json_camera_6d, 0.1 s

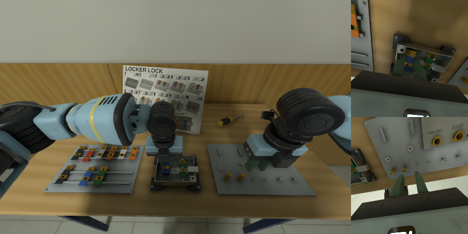R 242 149 354, 0 76 64, 100 0 1, 29. L -34 165 431, 0 77 64, 100 1 -1, 23. Base. Head 0 40. Camera 444, 0 -77 -64
{"right": {"position": [0.242, 0.149, 0.354], "rotation": [-0.008, -0.644, 0.765, 1.000, -0.004, 0.007], "gripper": 0.029}, "left": {"position": [-0.034, 0.165, 0.431], "rotation": [0.010, -0.638, 0.770, 1.000, 0.009, -0.005], "gripper": 0.023}, "base": [0.000, 0.000, 0.000], "head": [0.001, 0.699]}

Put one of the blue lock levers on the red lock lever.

{"right": {"position": [0.242, 0.149, 0.354], "rotation": [-0.009, -0.644, 0.765, 1.000, -0.005, 0.007], "gripper": 0.029}, "left": {"position": [-0.034, 0.169, 0.434], "rotation": [0.010, -0.638, 0.770, 1.000, 0.009, -0.005], "gripper": 0.017}, "base": [0.000, 0.000, 0.000], "head": [0.002, 0.699]}
